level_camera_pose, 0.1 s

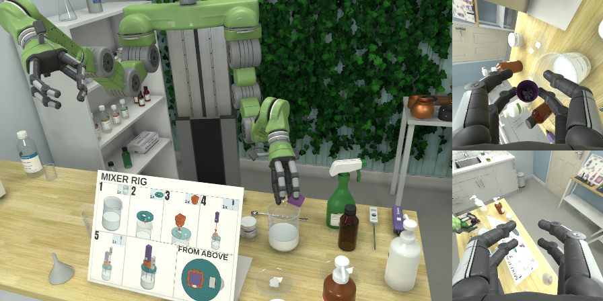R -357 251 773, 54 57 -62, -76 0 -66, 35, tips 18 -26 147, 18 25 147, -18 26 147, -18 -26 147. L 119 596 836, 4 66 -75, -7 75 66, 50, tips 18 33 146, 18 -33 147, -18 -24 149, -18 24 149. Base. Camera 769, -3 47 88, 100 7 0
R411563443554557438424500434035t500500500i500500500m500500500r500500500 L530649459504566425493575566050t500500500i500500500m500500500r500500500 B500500500

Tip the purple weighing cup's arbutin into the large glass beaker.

L529649459511569428526568569051m500504499r500496499
